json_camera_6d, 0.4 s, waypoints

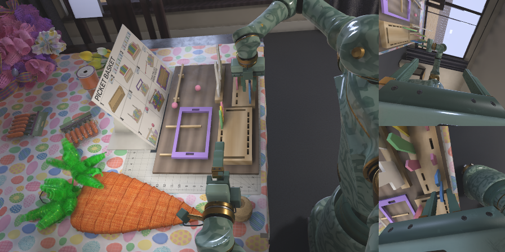R 215 -139 1295, 17 65 74, 98 -2 -21, 24. L 79 87 860, 12 -76 64, -18 -65 -74, 110. Base. Camera 1011, -16 -65 -74
{"right": {"position": [0.215, -0.139, 1.295], "rotation": [0.119, -0.763, 0.635, 0.978, -0.019, -0.207], "gripper": 0.024}, "left": {"position": [0.079, 0.087, 0.860], "rotation": [-0.977, 0.027, 0.211, -0.177, -0.652, -0.737], "gripper": 0.110}, "base": [0.000, 0.000, 0.000]}

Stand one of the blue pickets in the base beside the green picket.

{"right": {"position": [0.219, -0.123, 1.310], "rotation": [0.119, -0.763, 0.636, 0.979, -0.018, -0.205], "gripper": 0.024}, "left": {"position": [0.079, 0.087, 0.860], "rotation": [-0.977, 0.027, 0.211, -0.177, -0.652, -0.738], "gripper": 0.110}, "base": [0.000, 0.000, 0.000]}
